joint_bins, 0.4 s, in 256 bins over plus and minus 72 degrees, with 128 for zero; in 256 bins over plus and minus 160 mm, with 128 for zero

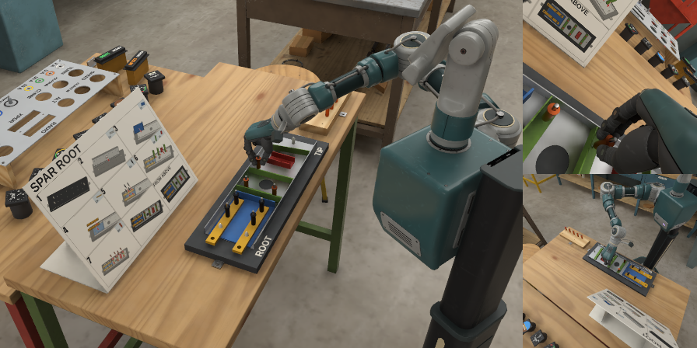R joints 94 22 -104 104 54 -57 64, 540 92 65, 3 -2 -100, 86 52 2, 4, tips 15 36 125, 24 54 126, 7 55 126, -10 41 61, -21 40 55. Torso joints 694. Base. Camera -437 768 1013, 63 -44 -64, -58 -82 0

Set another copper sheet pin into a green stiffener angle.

127 128 128 128 126 128 129 0 130 139 124 127 123 126 127 123 125 128 129 126 128 129 126 128 128 128 128
